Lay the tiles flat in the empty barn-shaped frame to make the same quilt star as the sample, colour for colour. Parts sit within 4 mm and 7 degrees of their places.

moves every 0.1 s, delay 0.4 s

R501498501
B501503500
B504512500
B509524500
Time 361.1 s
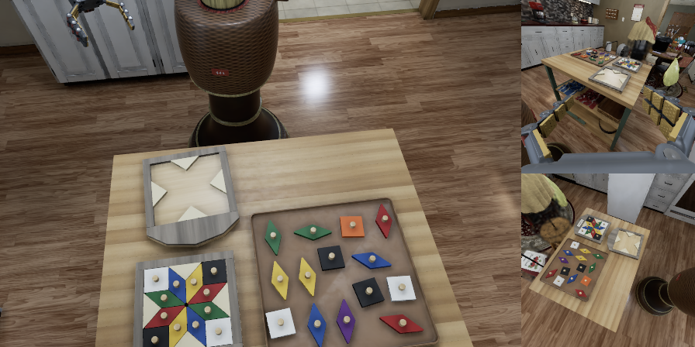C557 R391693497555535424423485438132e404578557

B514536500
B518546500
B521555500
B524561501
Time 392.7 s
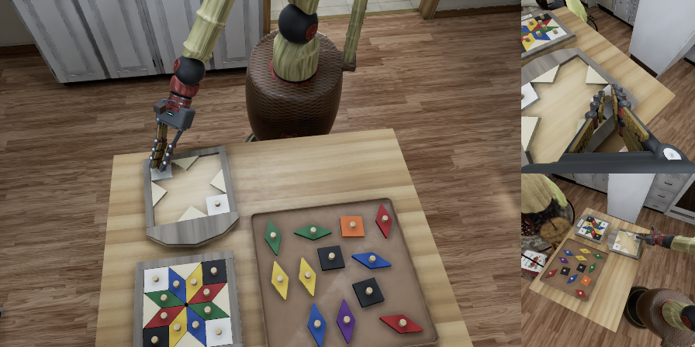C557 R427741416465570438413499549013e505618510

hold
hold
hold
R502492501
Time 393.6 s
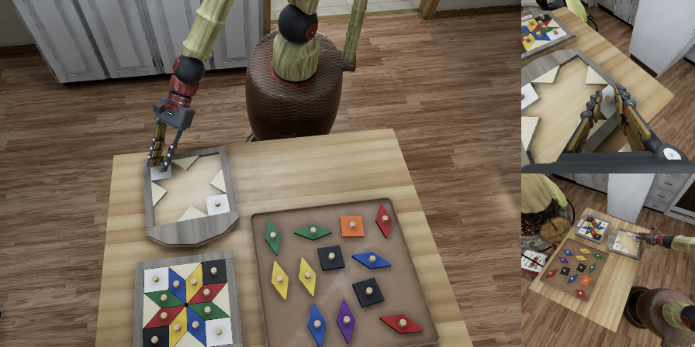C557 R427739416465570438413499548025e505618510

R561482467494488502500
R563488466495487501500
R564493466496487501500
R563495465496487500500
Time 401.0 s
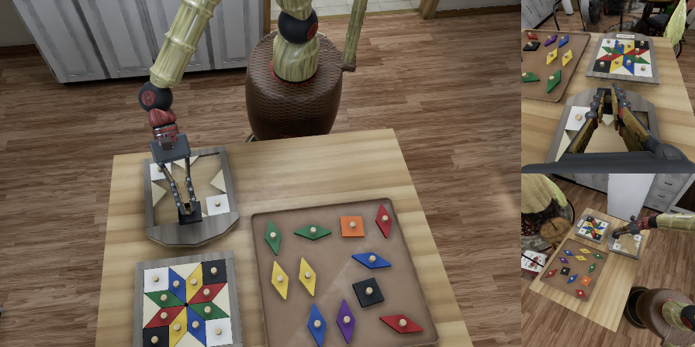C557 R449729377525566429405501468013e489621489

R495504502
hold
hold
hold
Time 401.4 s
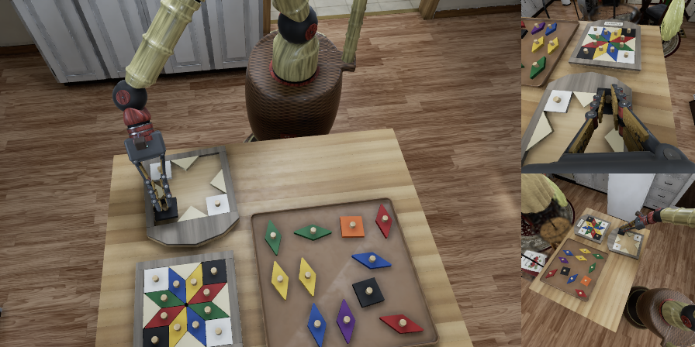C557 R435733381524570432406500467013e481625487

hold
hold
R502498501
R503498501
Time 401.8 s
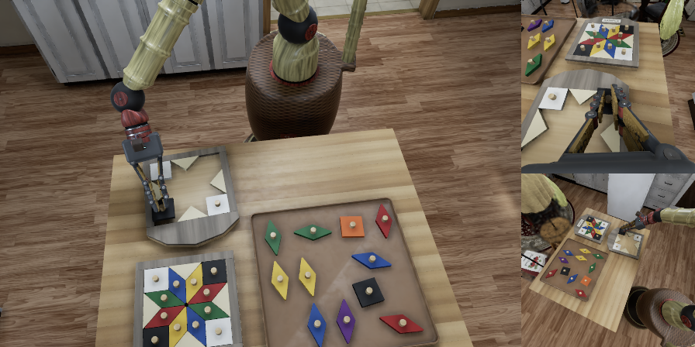C557 R433735381523570432405500467013e480625487

hold
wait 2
R501502500
R501506500500499500500
R501507500
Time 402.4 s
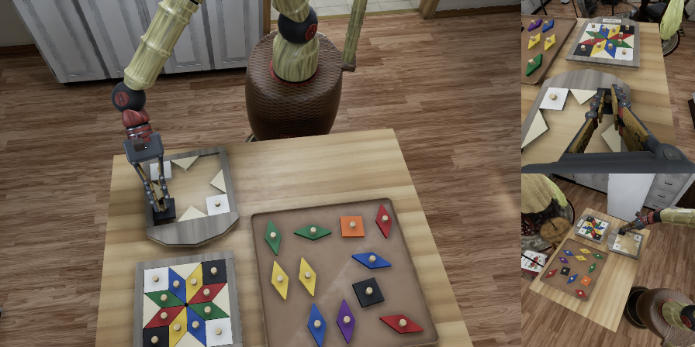C557 R434735381523570432405500468013e480625487

R501504501
hold
hold
hold
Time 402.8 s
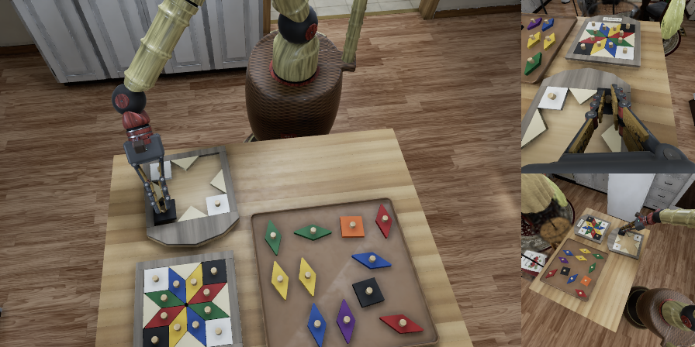C557 R434737381524570433406500467013e479627486

hold
hold
hold
R501499501
R500501501
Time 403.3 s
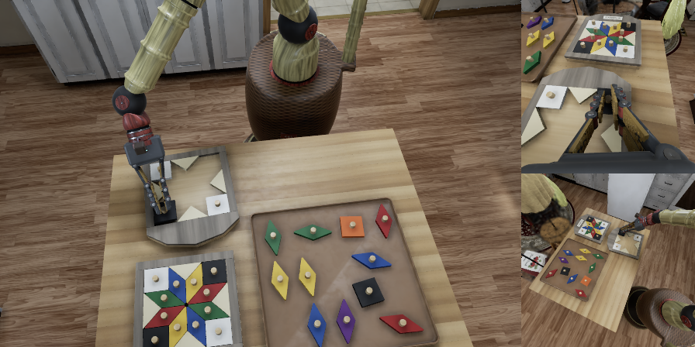C557 R434738381524570433406500467013e479627486

R500502501
R501503501
R501502501
R501503500
R500502499
R500502499
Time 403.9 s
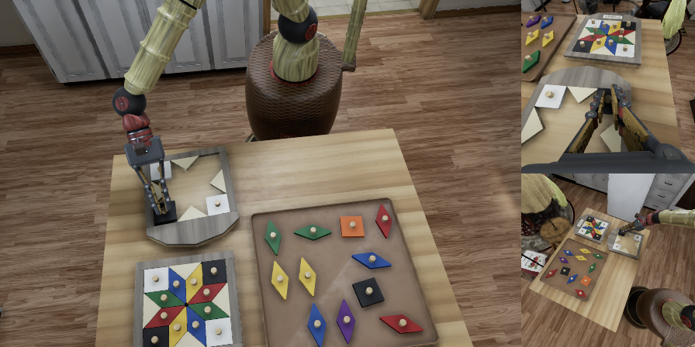C557 R434739381524570433406500467013e478627486

R500500499500501501500
hold
hold
R500498500
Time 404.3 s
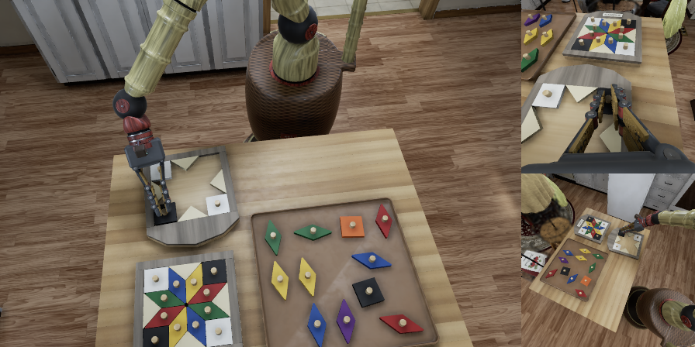C557 R434740381524570433406500467013e478628485

hold
R500498500500500500500
hold
hold
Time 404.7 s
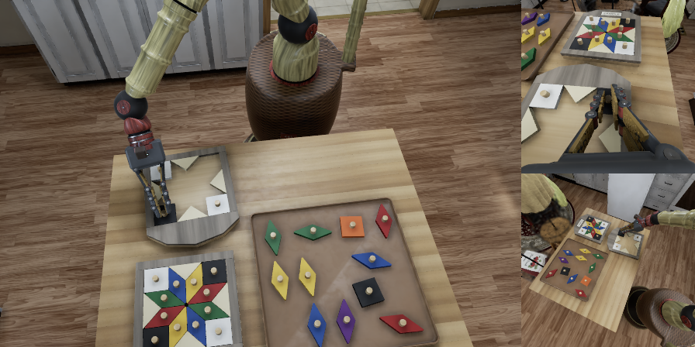C557 R433741380523570433405500467013e478628485

R501498500500500500512
hold
hold
hold
hold
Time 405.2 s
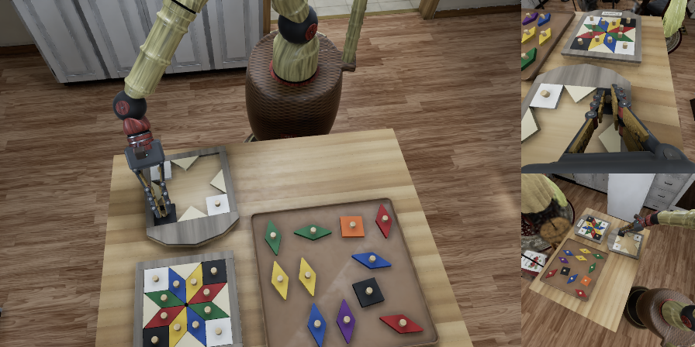C557 R433741380524570433406500467013e477629484

R501498501
hold
hold
hold
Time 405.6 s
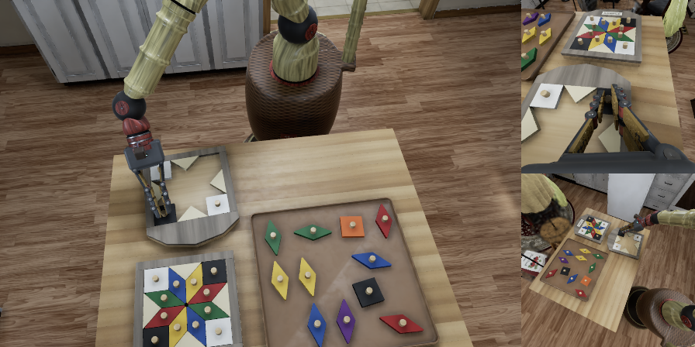C557 R433741380524571433406501467015e477629484

hold
R502492501
R505485500499500500515
R513476496498500500500
R524473492497500499500
R540473485495500498500
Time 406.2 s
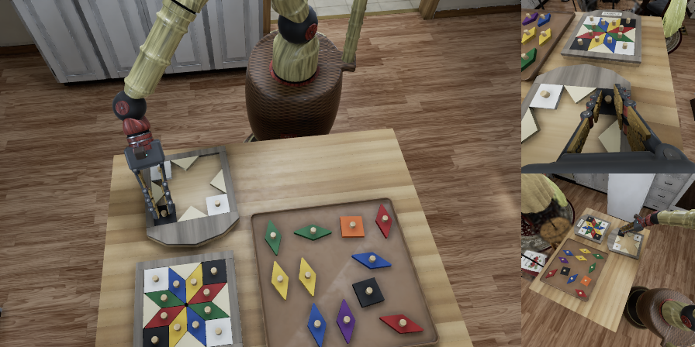C557 R433741380524570433406500467025e477629484

R553475480494500498500
R561481477494499498500
R563485476494499498500
R564491476494499498500
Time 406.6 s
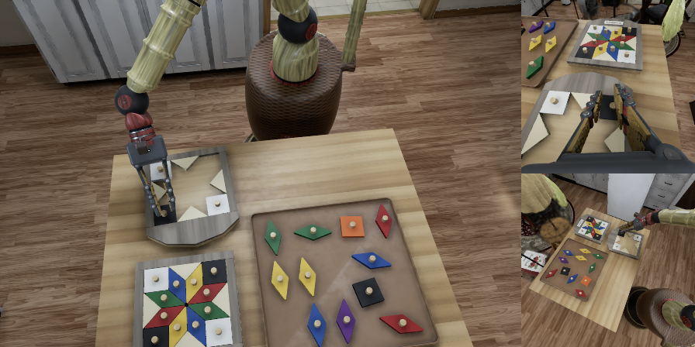C557 R438734378524569431406500467025e482625486

R565494477495499498500
R565497477
R564498477498499499500
R564499476498499499500
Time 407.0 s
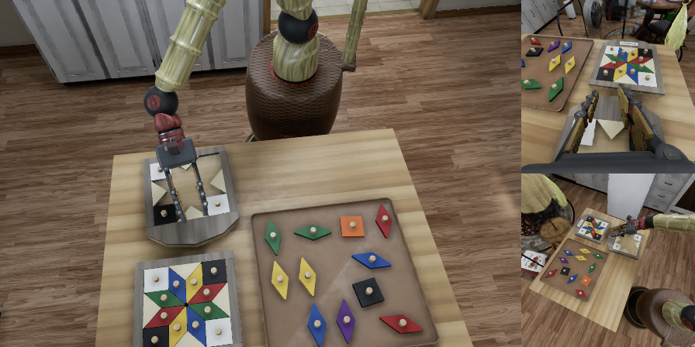C557 R463726368526562426406500467040e496619487

R564501476
R564503476
R563503477501499500500
R563504477502499501500
